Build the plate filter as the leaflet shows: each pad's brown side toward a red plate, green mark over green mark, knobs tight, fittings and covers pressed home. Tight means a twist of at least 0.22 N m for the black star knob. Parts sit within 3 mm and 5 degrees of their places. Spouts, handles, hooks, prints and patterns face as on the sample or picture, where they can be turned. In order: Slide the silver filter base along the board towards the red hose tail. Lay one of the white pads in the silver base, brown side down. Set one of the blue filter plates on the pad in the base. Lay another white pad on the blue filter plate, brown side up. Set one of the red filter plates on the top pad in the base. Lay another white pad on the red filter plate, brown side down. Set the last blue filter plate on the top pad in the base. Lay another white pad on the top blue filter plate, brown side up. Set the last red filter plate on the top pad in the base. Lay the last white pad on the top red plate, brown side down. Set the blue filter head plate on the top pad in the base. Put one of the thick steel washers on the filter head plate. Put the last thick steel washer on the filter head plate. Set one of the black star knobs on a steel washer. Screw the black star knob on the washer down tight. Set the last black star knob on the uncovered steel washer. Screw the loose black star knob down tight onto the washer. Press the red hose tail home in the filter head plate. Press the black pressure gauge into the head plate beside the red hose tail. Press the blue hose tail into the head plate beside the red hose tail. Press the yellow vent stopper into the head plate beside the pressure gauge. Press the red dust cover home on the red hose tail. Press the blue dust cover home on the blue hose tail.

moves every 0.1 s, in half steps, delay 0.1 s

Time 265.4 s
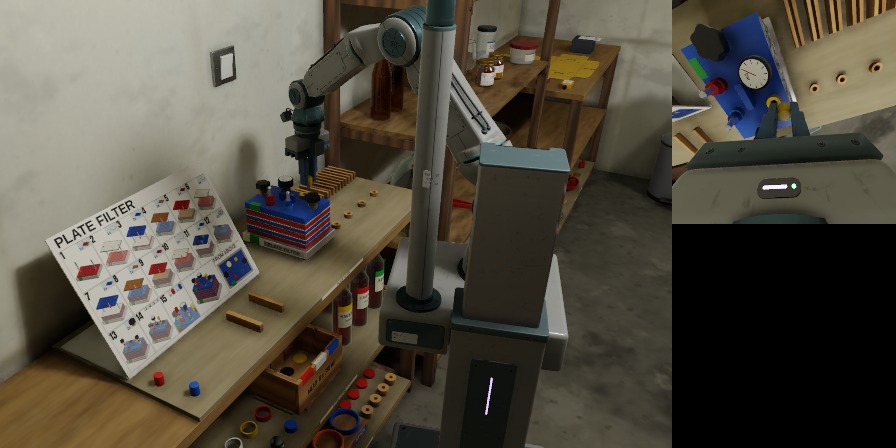C529 R476666611499600500570501571018e531564558

hold
hold
hold
hold
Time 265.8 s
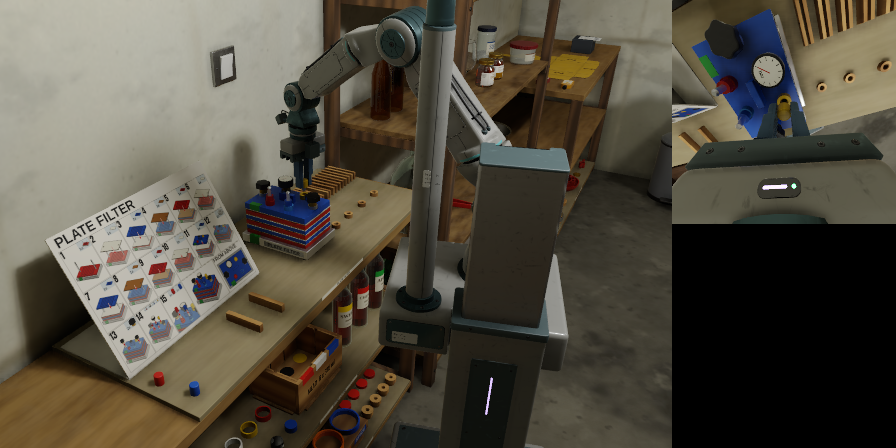C529 R475666610498600500570501571018e531564558

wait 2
R500506500502500499500
R501514498
R501520498
R500520500
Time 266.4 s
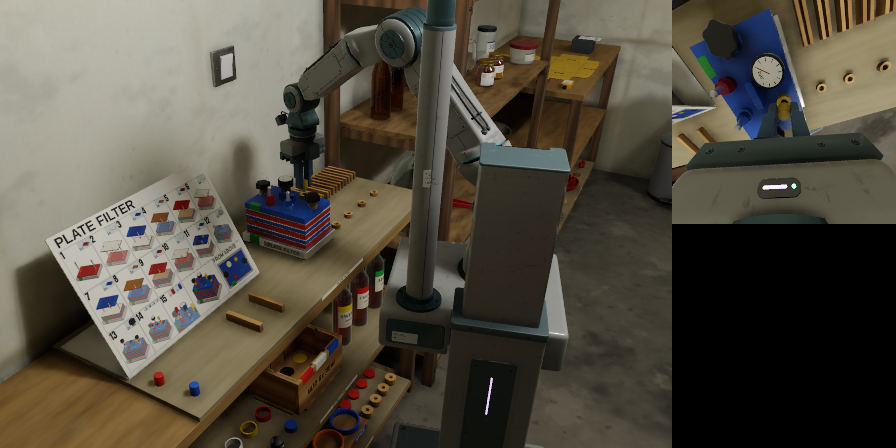C529 R475668610499600501570500571018e530564558

R502518501
R502514501
R502508501
hold
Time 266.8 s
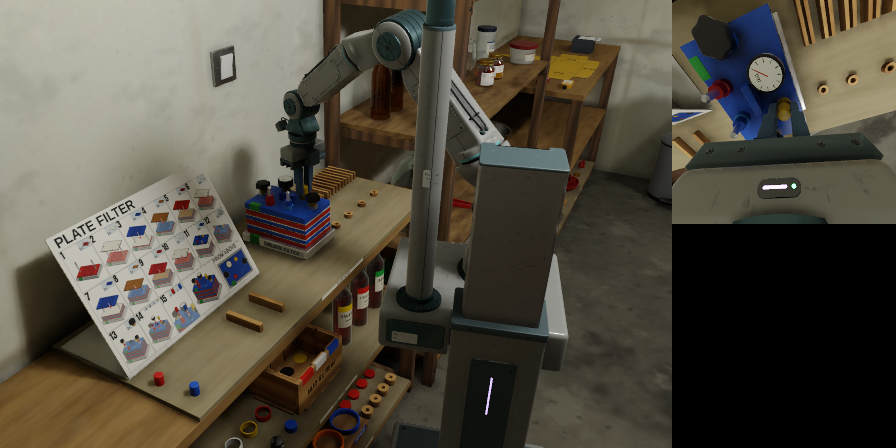C529 R475671610499600501570500572018e529565559

hold
R500508500
R501516498
R501522498
R501526498
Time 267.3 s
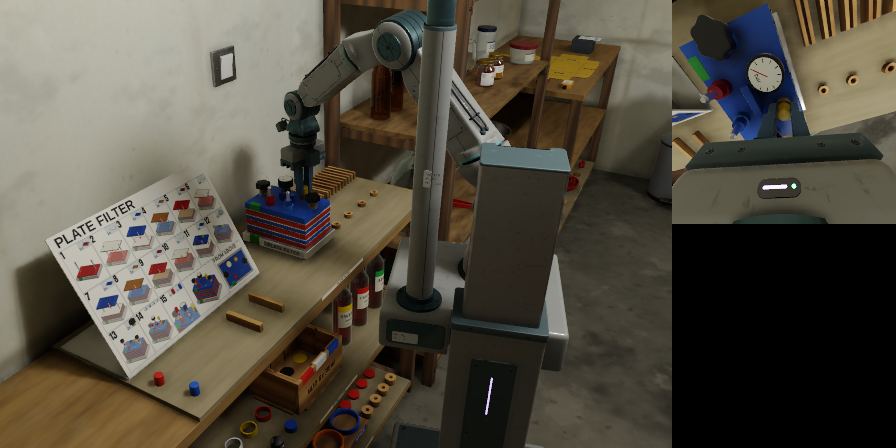C529 R475671610498600501570500571018e529565559

R502526499
R502528499
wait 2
R502520499
R502512499
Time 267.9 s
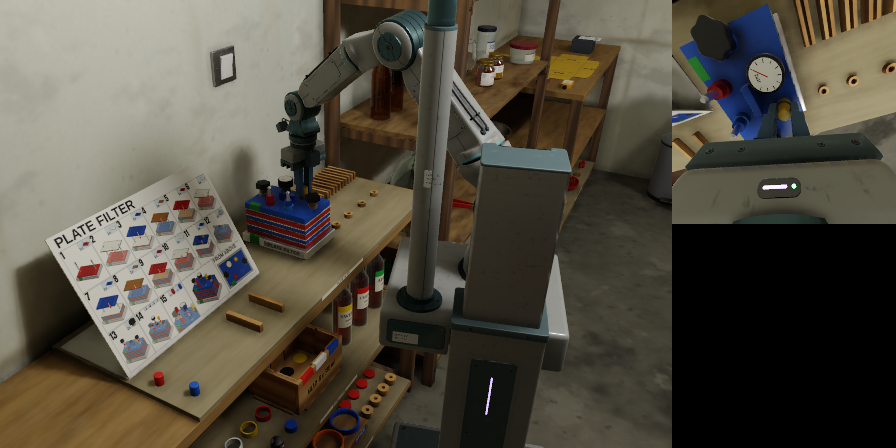C529 R475671610498600501570500572018e529565559

R502508499
R501502498501498498515
hold
hold
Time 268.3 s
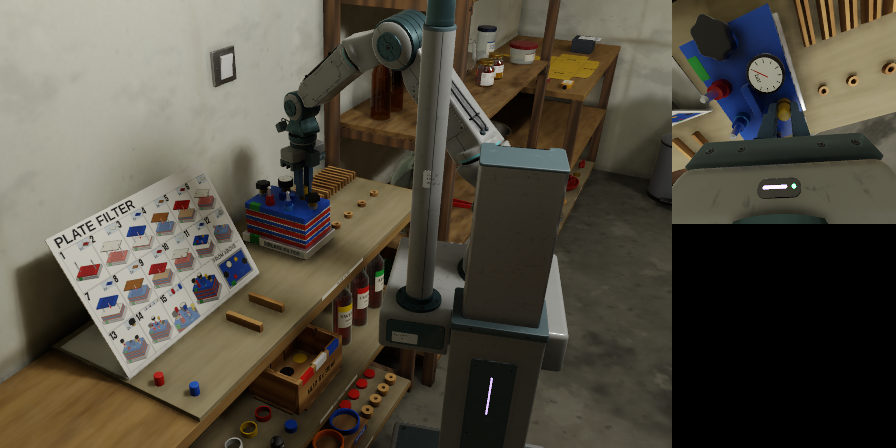C529 R475671610499600501569500572018e529565558

hold
hold
hold
R500496500
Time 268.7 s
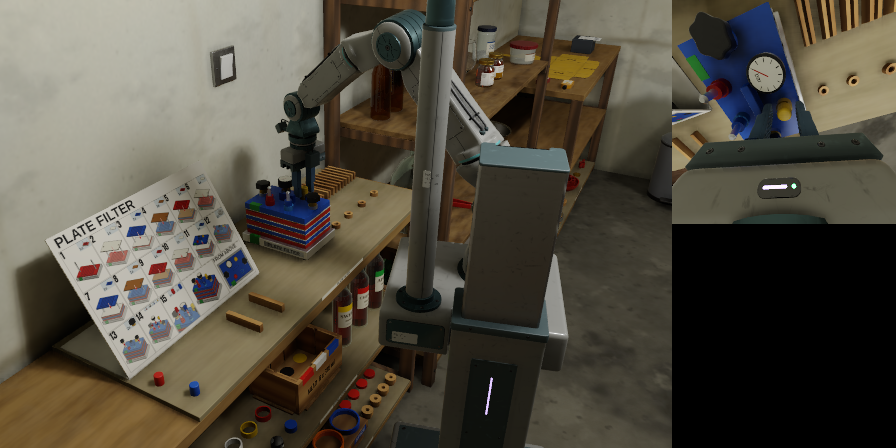C529 R475672610499600501569500572033e529565559

R500484500
R498470499
R496458491
R491454479
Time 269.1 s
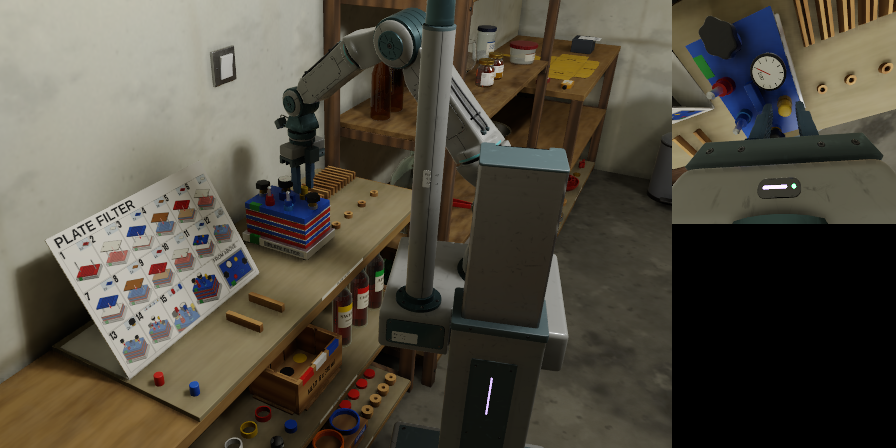C529 R475667609499600501569500572033e530563557

R480458453500498500500
R467462426500496500500
R457472402498494499500
R452478393500494500500
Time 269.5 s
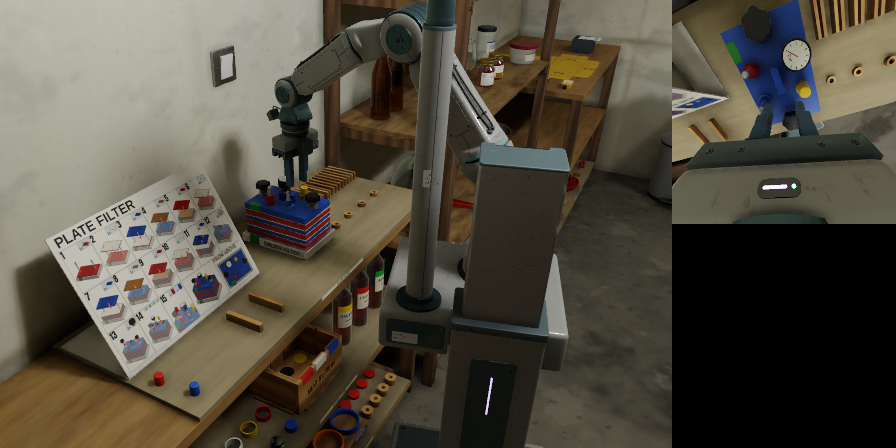C529 R469659596499600501568500574033e532560550

R452488391500494500500
R450492390500494500500e489496451
R450500390498494499500
R452504397500494500500
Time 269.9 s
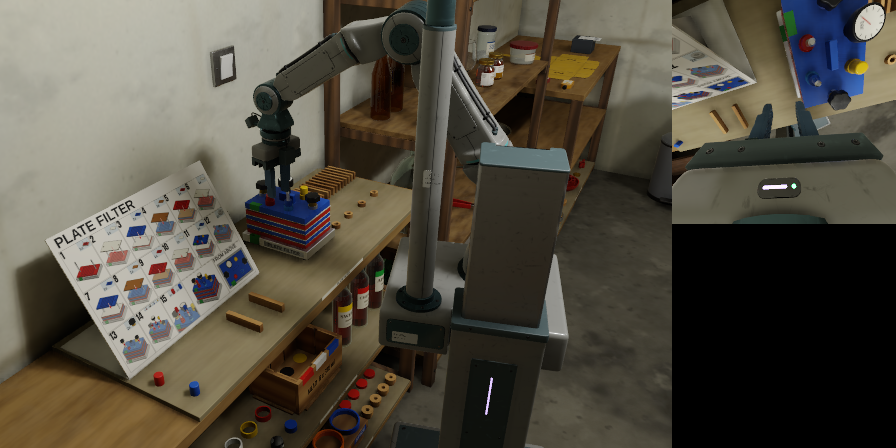C529 R459657574499600501565500576033e530559541

R472504432e494502492
R489502472e506500523
R500500500498500501500e513500543
Re514502546
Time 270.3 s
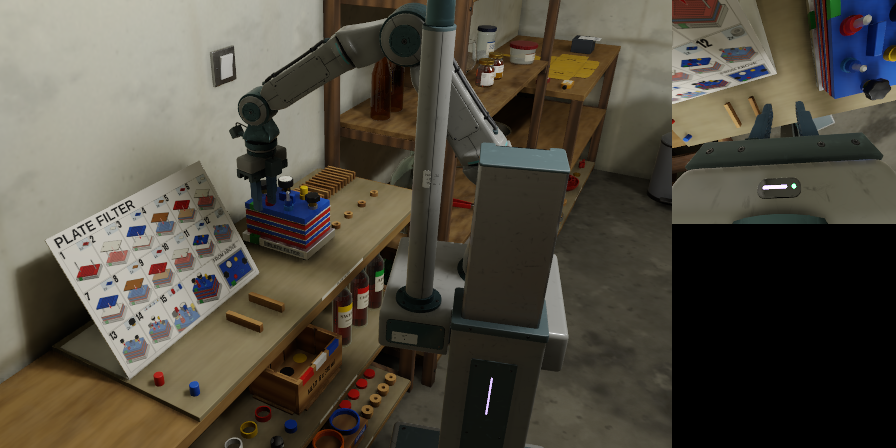C529 R456658565499600501563500577033e531559543

Re514502546
Re512504545
Re512506545
Re512508547
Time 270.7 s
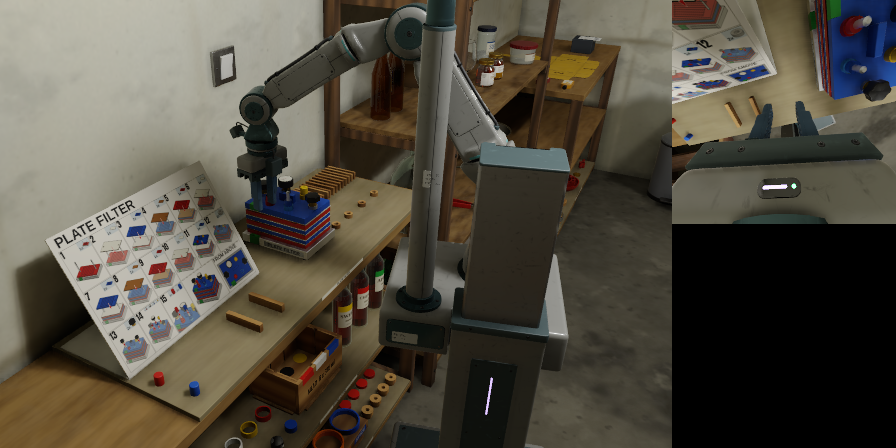C529 R456658565499600501563500577033e533559549

Re512510547
R501500498e511512549
Re511514549
Re510516551
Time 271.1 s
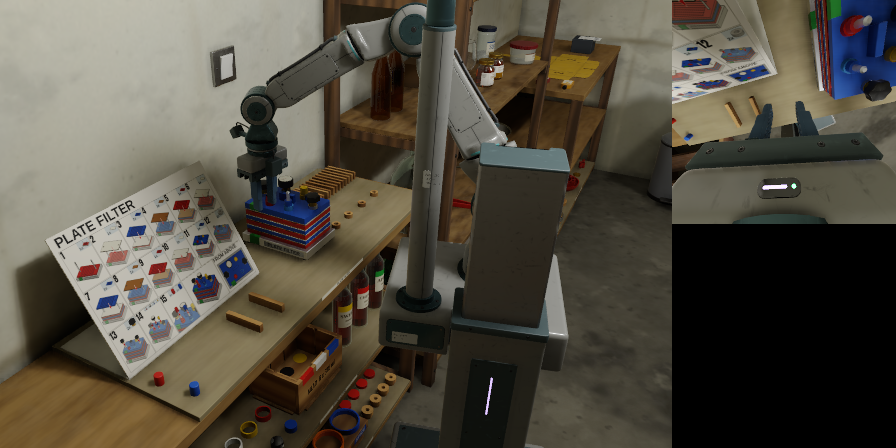C529 R456658565499600501563500577033e535562561

Re510520553
R489502474e495520534
R469508433500496500500
R454512398500494500500
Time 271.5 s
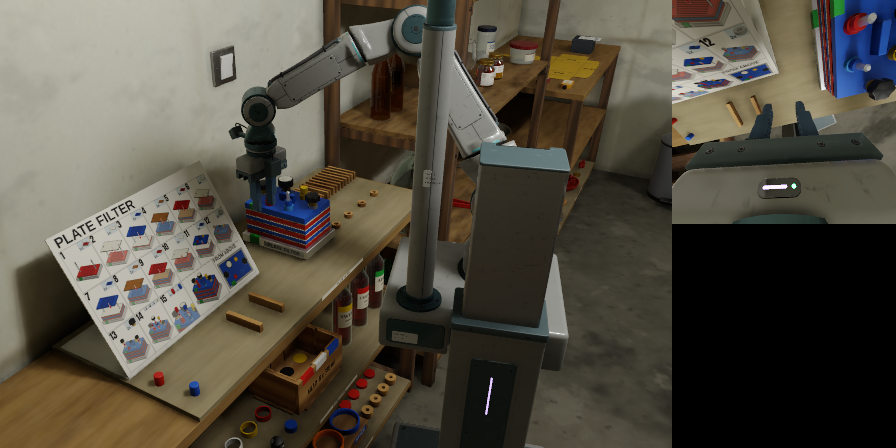C529 R453658560499600501563500578033e534566567

R449516386500492500500
R453520389500494500500
R453522389500494500500
R452524391500494500500
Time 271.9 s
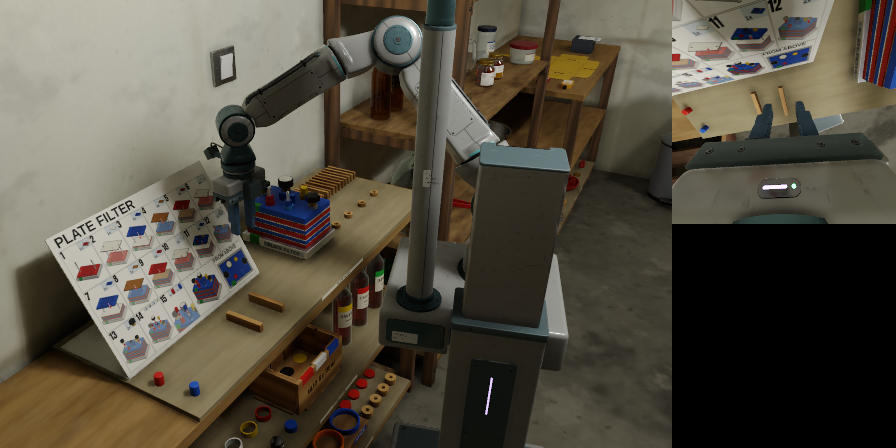C529 R444662538499600501559500581033e522570559

R452526393499494502500e439540460
R453530395499494502500
R453532395498494499500
R453536395500494500500
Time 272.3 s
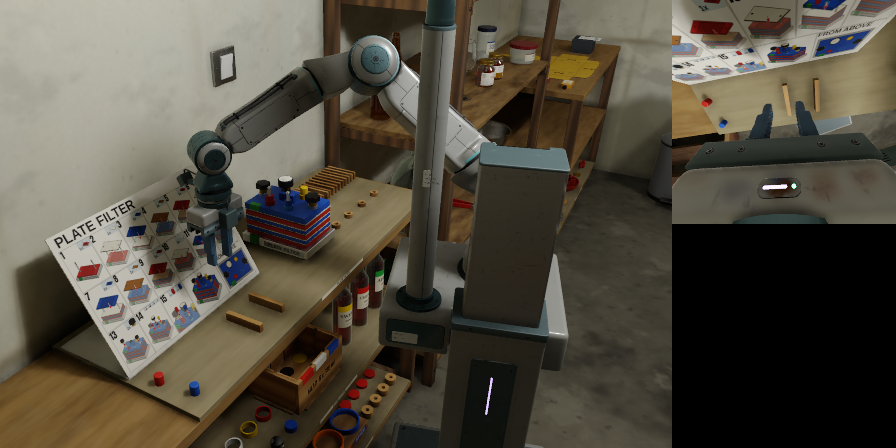C529 R434668516499600500556500583033e510579549

R454540393499494502500
R455544396499494502500
R456548398
R457554402500496500500
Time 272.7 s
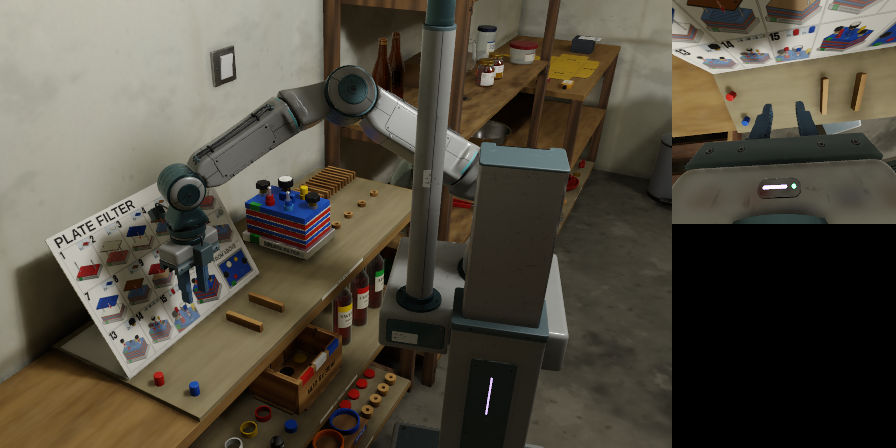C529 R425676495499600500553500585033e499591535

R458560405500494500500
R459564409499494502500
R463566417501496502500
R471558434501496502500e477582441
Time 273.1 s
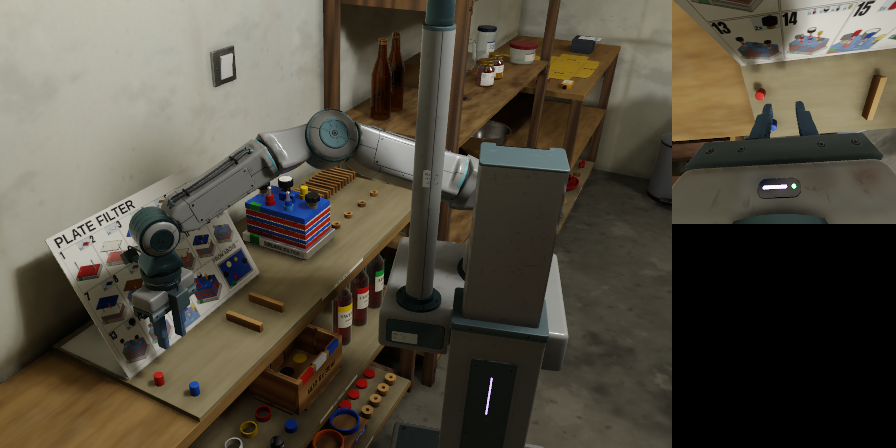C529 R417689477499600500550500587033e491607519

R480542455e484566462
R488524478
hold
hold
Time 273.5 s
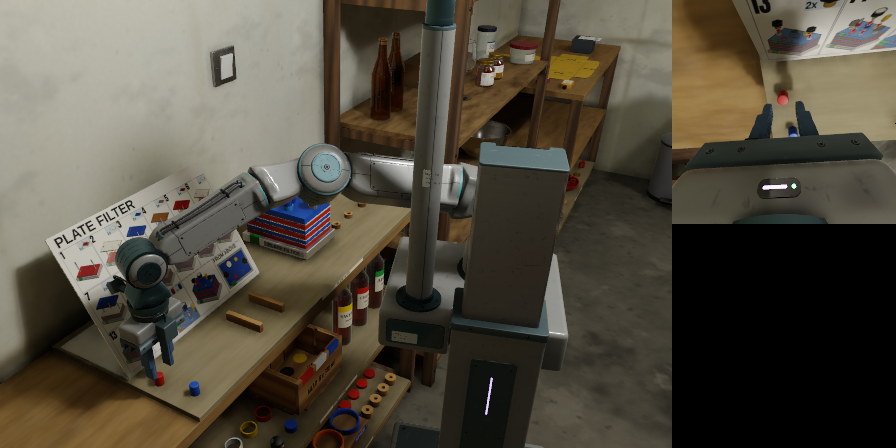C529 R414695471499600500549500587033e489617514

hold
hold
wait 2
R495504503
R492512506498500499500
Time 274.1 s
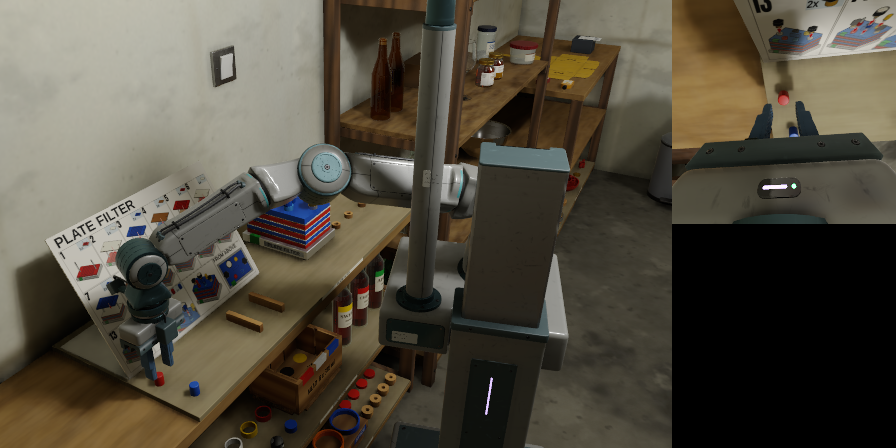C529 R414695471499600500549500587033e489617514

R492524506
R495532505
R498530501
R498524499
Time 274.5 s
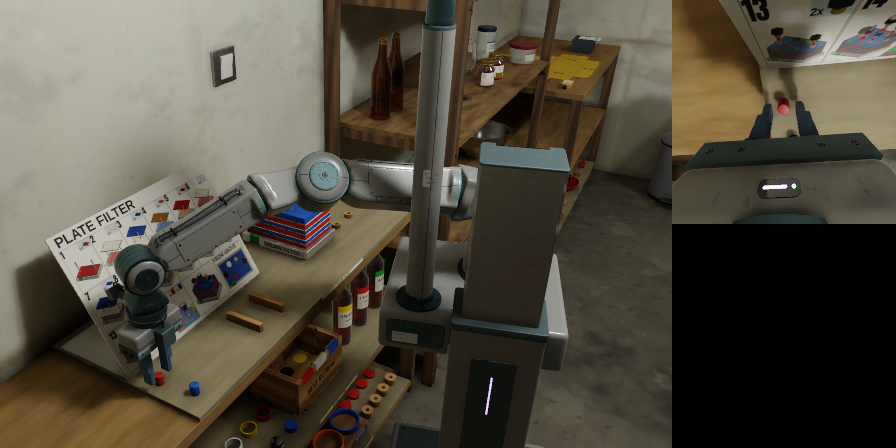C529 R413700472499600500549501587033e488621513

R501512498
R501506498
hold
R499500502500500500467
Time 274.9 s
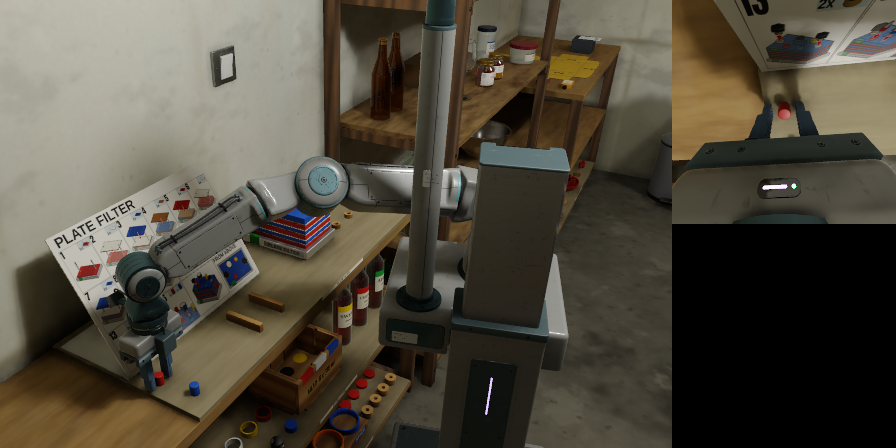C529 R413702472499600500549501587033e488623513

hold
hold
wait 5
R502498499
hold
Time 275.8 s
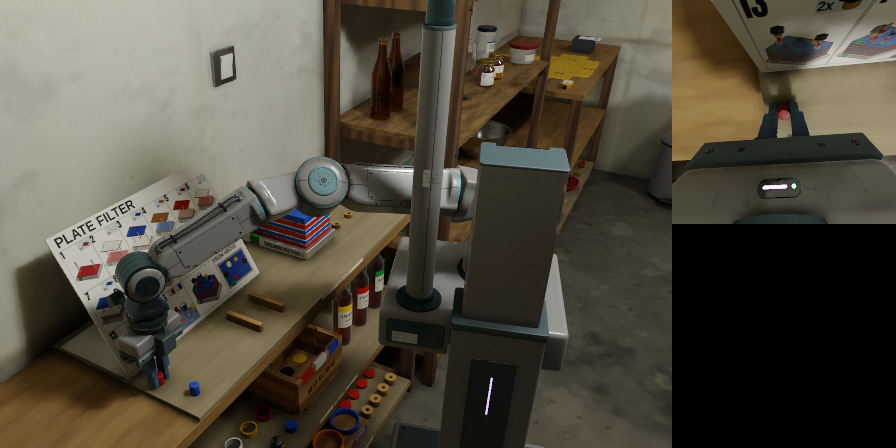C529 R413702472499600500549501587017e488622513

hold
hold
R501486502e500496508
R502470507
R507450525
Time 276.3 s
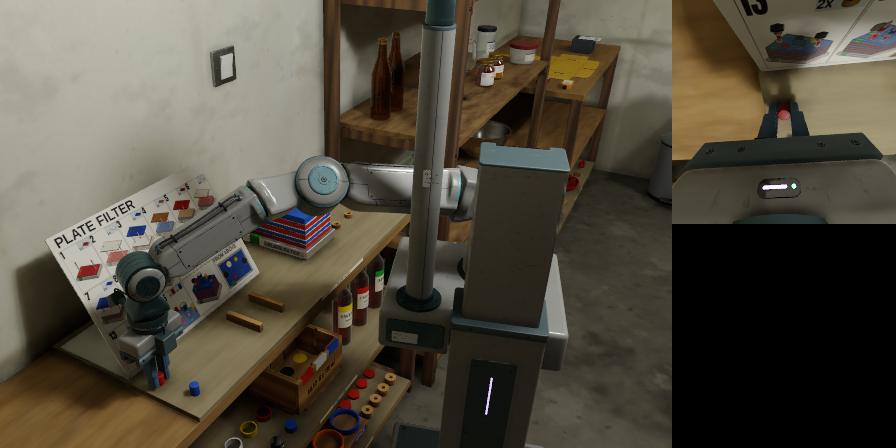C529 R413701472499600500549501587017e488621514

R516438546
R523432571
R529430587
R531432596
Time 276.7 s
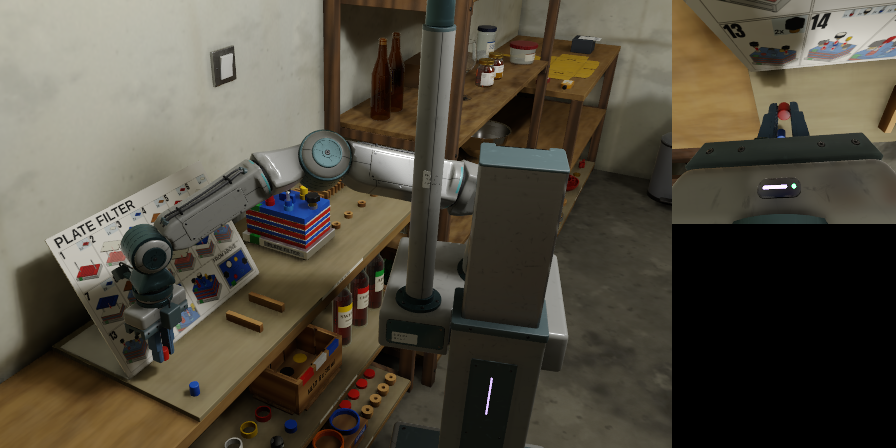C529 R416689482498600500549501587017e492606527

R534436599e535430587
R535444602
R534450605
R536456608
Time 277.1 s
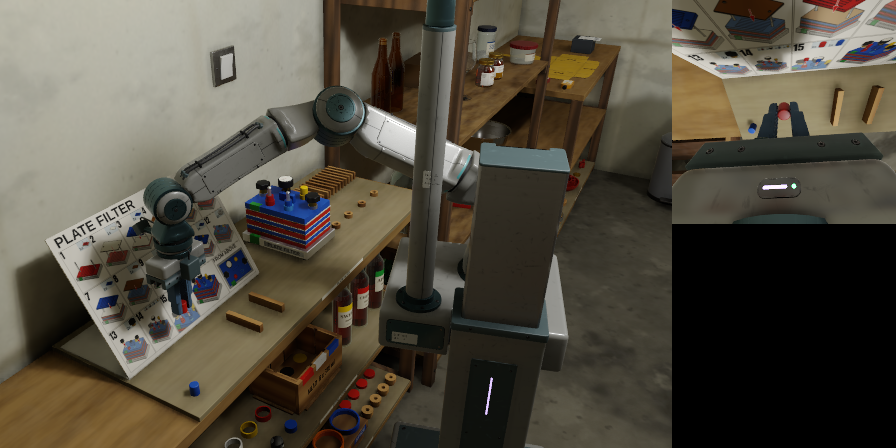C529 R423677502498600500549501587017e499592544

R536460606
R538466608
R536468608
R537472610e552470567
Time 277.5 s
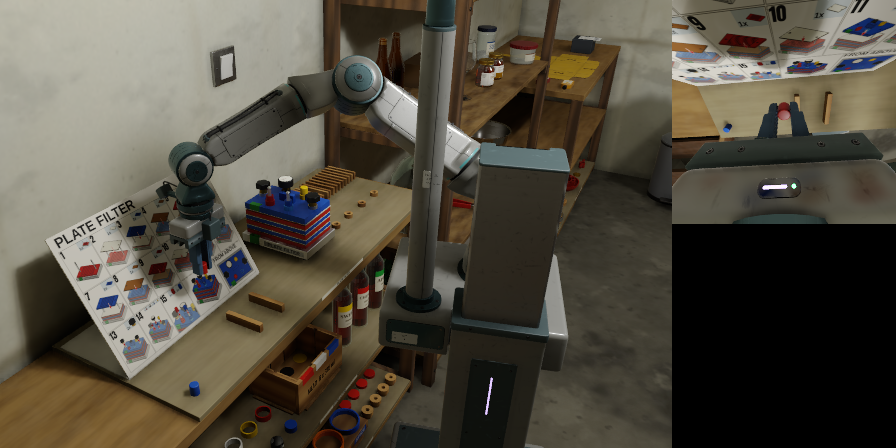C529 R430669524498600500549501587017e509583556

R539474613
R538478615
R538478615
R539478613500500500500
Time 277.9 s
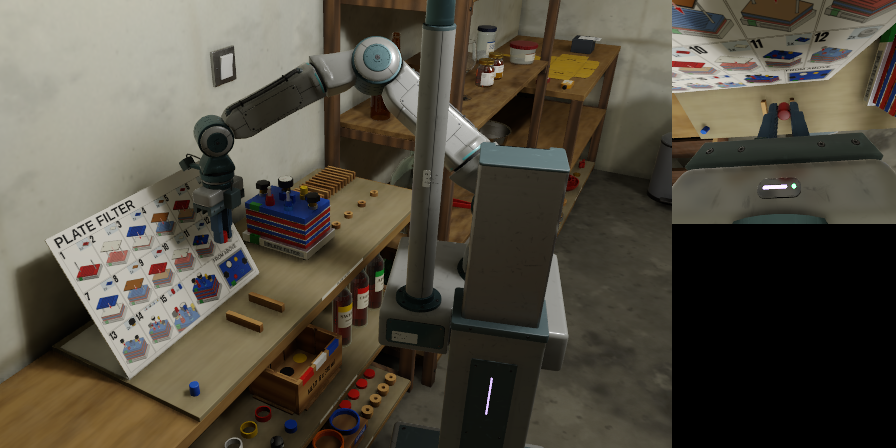C529 R437664546499600500549501587017e520578568

R539480613
R539482613
R537486612e545498546
R538488615
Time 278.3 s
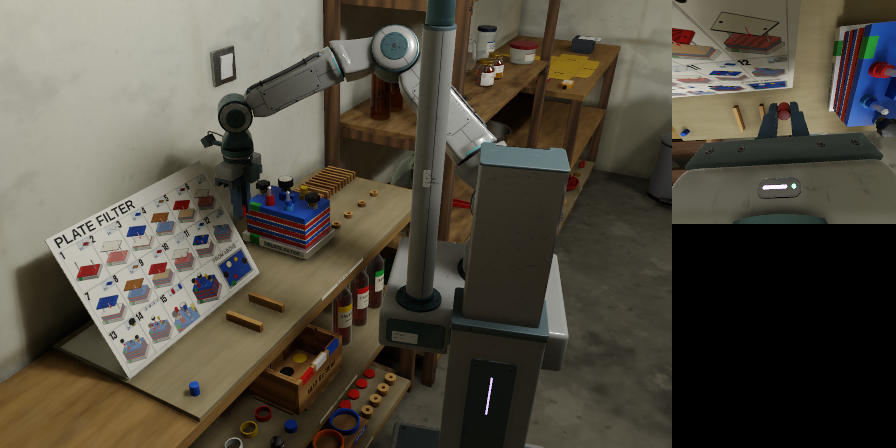C529 R444660569499600500549501587017e530575577

R538490615
R535494610
R532498601
R526500578
